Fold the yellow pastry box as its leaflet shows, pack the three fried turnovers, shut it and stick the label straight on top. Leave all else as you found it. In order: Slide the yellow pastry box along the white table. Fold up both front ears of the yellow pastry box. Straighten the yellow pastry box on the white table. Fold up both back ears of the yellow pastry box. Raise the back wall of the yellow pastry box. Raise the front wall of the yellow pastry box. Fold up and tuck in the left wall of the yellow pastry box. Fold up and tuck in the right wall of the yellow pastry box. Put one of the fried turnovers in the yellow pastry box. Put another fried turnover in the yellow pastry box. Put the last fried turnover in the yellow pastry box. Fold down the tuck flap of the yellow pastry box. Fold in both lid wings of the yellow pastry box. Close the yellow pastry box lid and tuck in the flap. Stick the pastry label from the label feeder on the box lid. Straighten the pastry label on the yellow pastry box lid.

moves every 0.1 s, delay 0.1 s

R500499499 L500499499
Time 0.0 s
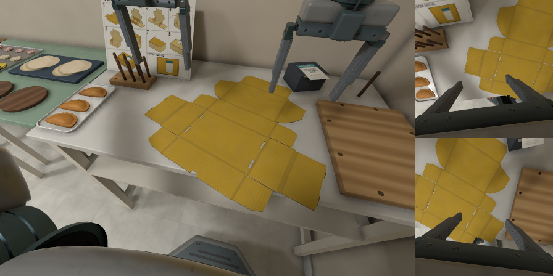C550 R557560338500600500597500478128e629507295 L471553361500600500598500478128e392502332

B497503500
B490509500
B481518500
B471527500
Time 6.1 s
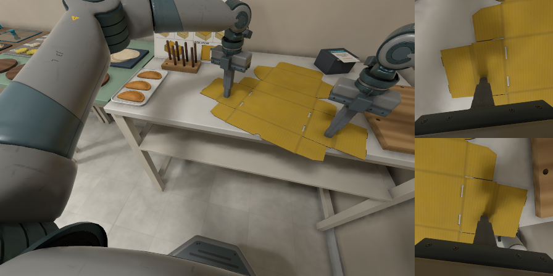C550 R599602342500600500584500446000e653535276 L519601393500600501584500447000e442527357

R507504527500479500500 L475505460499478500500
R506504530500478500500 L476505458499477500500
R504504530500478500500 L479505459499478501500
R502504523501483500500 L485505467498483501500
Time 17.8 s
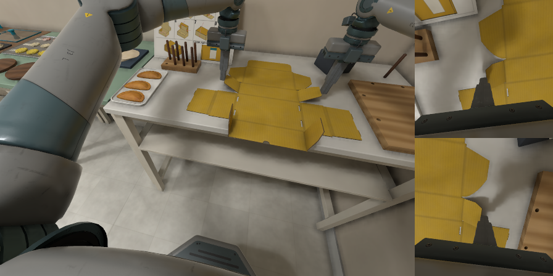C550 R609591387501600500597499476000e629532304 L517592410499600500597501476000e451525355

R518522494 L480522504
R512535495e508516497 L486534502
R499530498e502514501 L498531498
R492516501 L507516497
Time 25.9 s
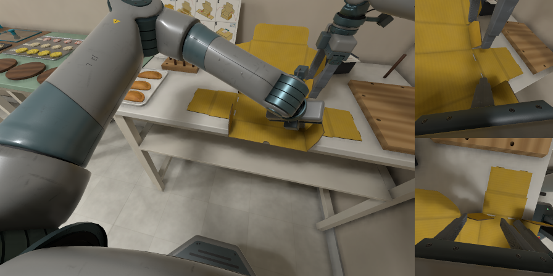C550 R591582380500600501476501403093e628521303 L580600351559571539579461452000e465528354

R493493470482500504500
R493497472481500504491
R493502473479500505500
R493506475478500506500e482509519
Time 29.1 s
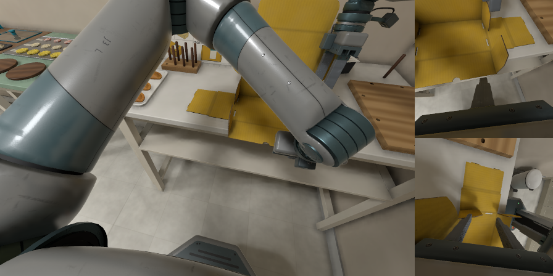C550 R587580364493597477476476406071e618501300 L564604323527585545594487468000e486513343

L502491511
L501480508e490487499
L501473508500500500500
L503469513
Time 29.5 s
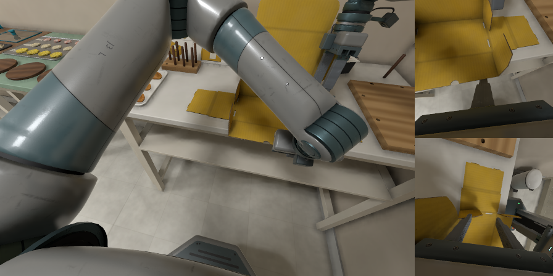C550 R587580364494597477476476406071e618500300 L564604326526586544594488469000e485514343

L504468517
L505469522
L506472525
L507476527
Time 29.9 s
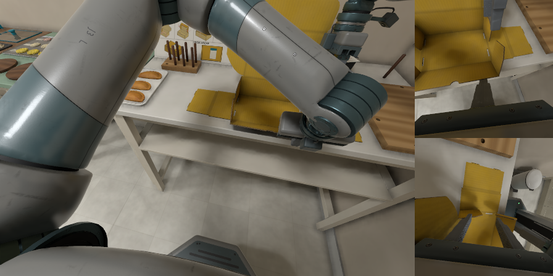C550 R587580364494597477476476406071e618500300 L566595330526586544594488469000e481508343

L507481528
L506486527e491497502
L506490526
R499510495499500500500 L505493522
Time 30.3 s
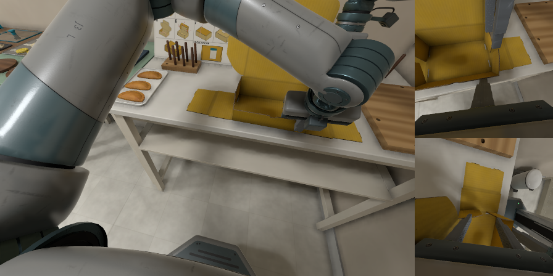C550 R587580364494597477476476406071e618500300 L568588338526586544594488469000e477507344

R500513495506500498500e515507492 L503496515
R500516496513500496491e525507483
R501517498517500495500e530510480
R500516499515500496500e525511484
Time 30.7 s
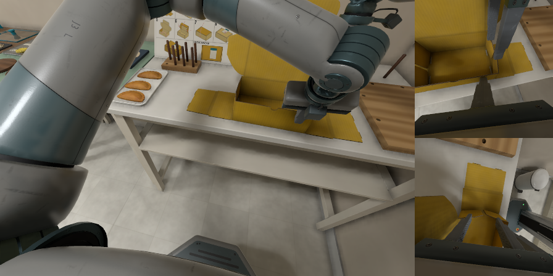C550 R587581364496599486475486404065e622500296 L569586344526586544594488469000e476507344

R499514498509500498500e516511492
hold
hold
hold
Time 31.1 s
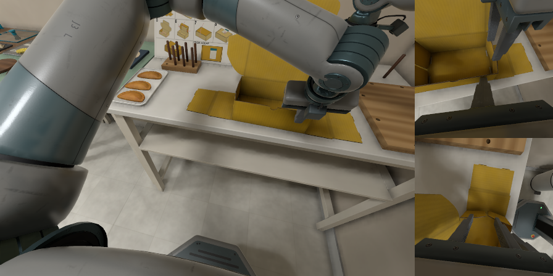C550 R587583364500600502475502403062e629501291 L569586344526586544594488469000e475507344

R500510498
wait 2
L482497488496500503500
L464494478493499505500
L444494480490499507500
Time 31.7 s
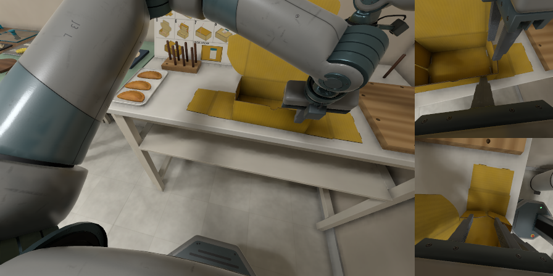C550 R587583364500600502475502403062e629501291 L568586344525586544594488469000e475506344

L431495493489499507500e443496512
L423498507489499506500e429501514
L419499515489499506500e421505512
L417500519489499506500e417510509
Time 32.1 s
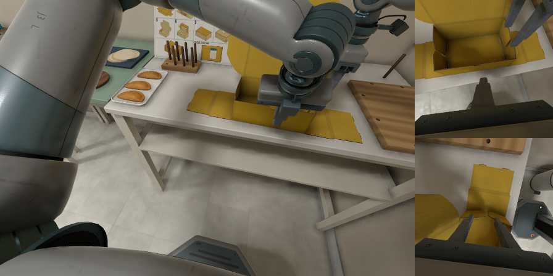C550 R587583364500600502475502403062e629501291 L548585340518592534595491471000e458504348

L417500520489499507500e418512504
L421501523489499507500e422516501
L426502526489499507500e429517497
L434504534490499506500
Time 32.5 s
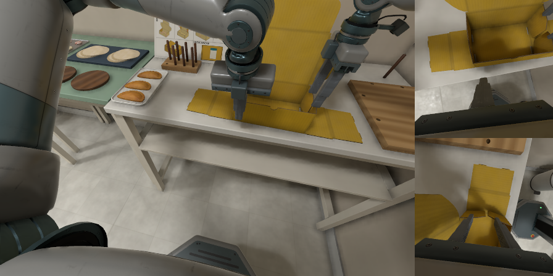C550 R587583364500600502475502403062e629501290 L521585346512597522596494473000e431508349

L441505541492500505500
L449507548493500504500
L455508552494500504500
L458509554494499504500
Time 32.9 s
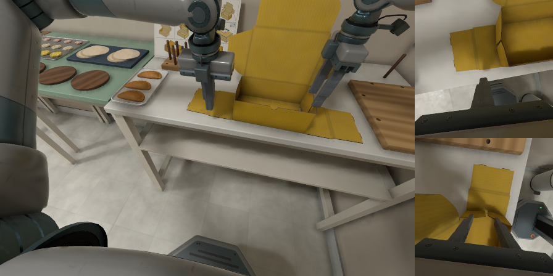C550 R587583364500600502475502403062e629501290 L500586359507599512596497473000e412515348

L459509554494499504500e483515499
L460509554494500504500
L463508550494500504500
L473506536
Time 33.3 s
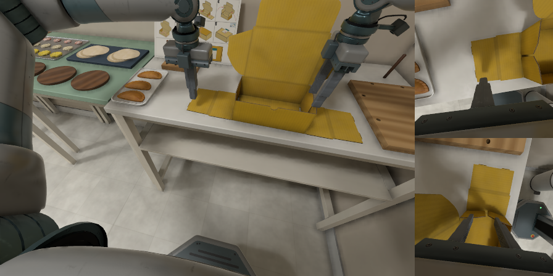C550 R587583364500600502475502403062e629501290 L486589377503600504597498474000e404521347

L485503521
hold
hold
hold
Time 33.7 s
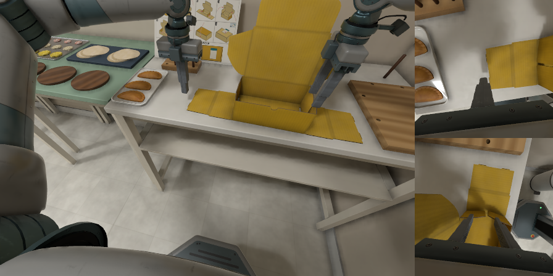C550 R587583364500600502475502403062e630501290 L479591386501600500597499474000e404524348

hold
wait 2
L502500500
L502500501
hold
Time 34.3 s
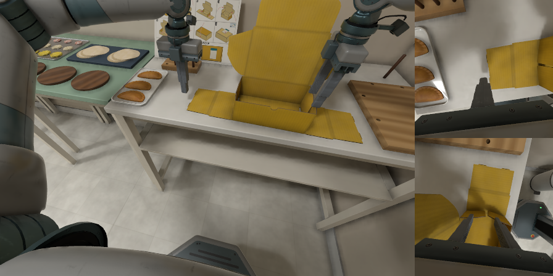C550 R587583364500600502475502403062e630501290 L479591386500600500597500474000e404523348

L501500500
hold
hold
L500516502
L500530504
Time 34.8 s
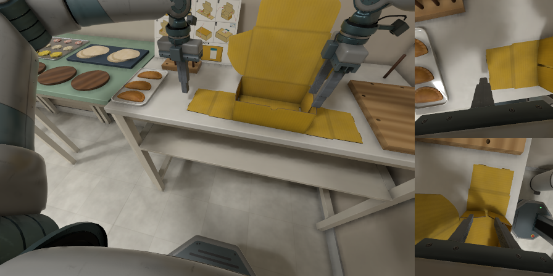C550 R587583364500600502475502403062e629501290 L480591387500600500597500474000e404524348

L500535503
L501529502500501500500e502513504
L504517499
L507508498
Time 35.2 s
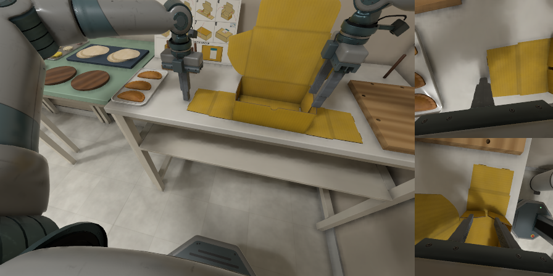C550 R587583364500600502475502403062e630501290 L480602388500600500596500474000e404529349

L511502497500500500500
L513501497
L512501497
L508500498
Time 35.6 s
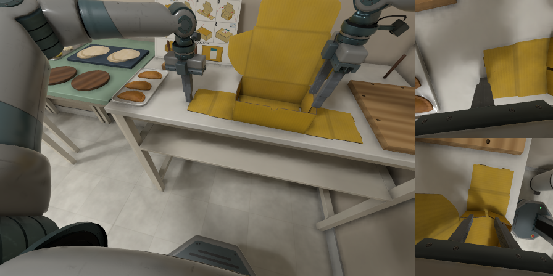C550 R587583364501600502475502403062e630501290 L482602387499600500596501474000e406529350

L507496498
L507490498
L509482497499500497500
L512475497499500494500
